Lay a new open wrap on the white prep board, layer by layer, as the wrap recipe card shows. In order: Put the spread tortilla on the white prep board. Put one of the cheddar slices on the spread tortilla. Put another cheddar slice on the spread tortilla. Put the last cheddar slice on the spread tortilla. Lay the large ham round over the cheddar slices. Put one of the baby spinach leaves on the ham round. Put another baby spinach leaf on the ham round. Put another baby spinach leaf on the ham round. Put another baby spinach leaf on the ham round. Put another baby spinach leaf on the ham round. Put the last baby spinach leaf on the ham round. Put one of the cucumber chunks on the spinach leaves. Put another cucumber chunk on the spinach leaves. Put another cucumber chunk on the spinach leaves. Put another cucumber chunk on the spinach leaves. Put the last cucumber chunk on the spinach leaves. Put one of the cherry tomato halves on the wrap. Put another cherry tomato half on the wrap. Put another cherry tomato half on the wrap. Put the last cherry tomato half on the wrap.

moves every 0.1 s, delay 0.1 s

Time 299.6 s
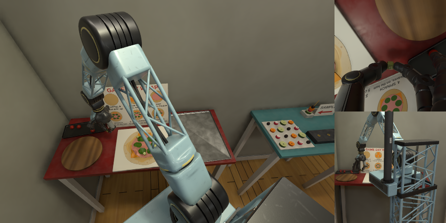C544 R410690401498600501409498541011t500482675i530596676m500516678r470595676e467536351

R547497473500500500500
R547497475500500501500
R548497476
R549496477
R548497478500500500500
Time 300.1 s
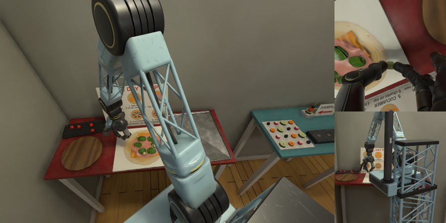C544 R436689387497600502409496541011t500482675i530596676m500516678r470595677e482523342

R545500480500500501500
R534508485
R520517492
R508522497
R502521499t500506498m500490496
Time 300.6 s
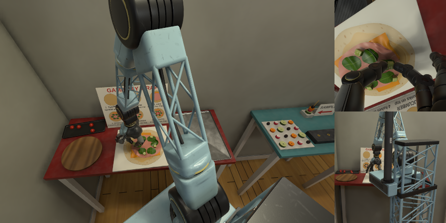C544 R453693379495600502409495541011t500482675i530596676m500516678r470595677e491519340

R500513500t500502499m500497499
Rt500499500m500501500
hold
Rt500499500
Rt500499500m500501500
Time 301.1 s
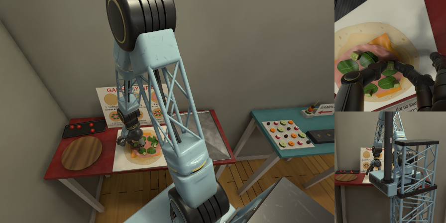C544 R454697379496600502409495541015t500480676i530596676m500518678r470595677e488522344

Rt500497500m500503500
Rt500496500
Rt500497500i500504498r500504498
Ri500515492r500516491
Rt500499500i500517491r500520488
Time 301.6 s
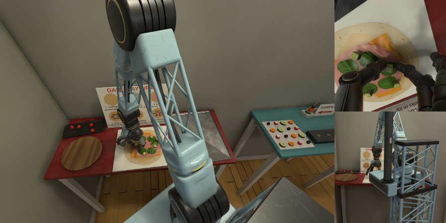C544 R454697379496600502409495541021t500477676i530598675m500521678r470597675e488522344

Ri500516490m500501500r500519487
Ri500515489r500515489
Ri500511491r500510492
Ri500507494r500506495
R500498500i500504497
